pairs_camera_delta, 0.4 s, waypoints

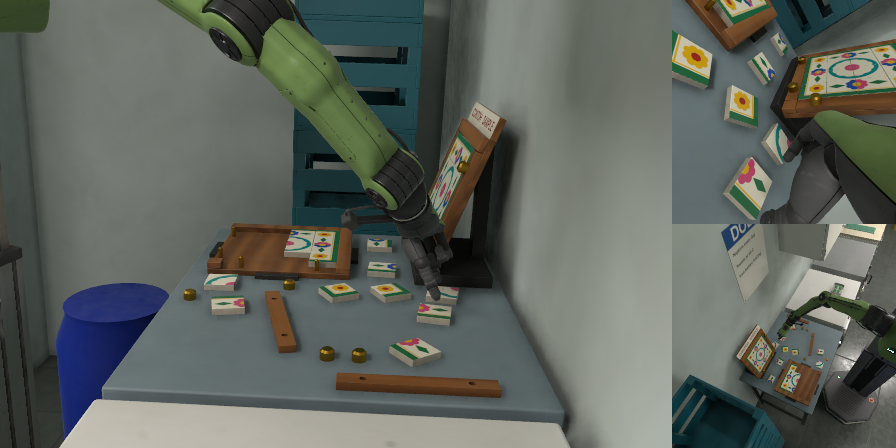R 158 94 1089, 38 91 16, 18 -24 95, 41, tips 15 8 124, 15 85 126, 6 43 74, -10 40 66. Base. Camera 1283, 3 -96 -27

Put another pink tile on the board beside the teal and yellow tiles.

position x=-4 y=+43 z=+10 rotation rx=+0.5 ry=+3.7 rz=-5.0 grip=-1 thumb thumb_x=+0 thumb_y=+0 thumb_z=+0 index index_x=+0 index_y=+0 index_z=+0 middle middle_x=+0 middle_y=+0 middle_z=+0 ring ring_x=+0 ring_y=+0 ring_z=+0 | base forward=+0 left=+0 turn_left=+0.0
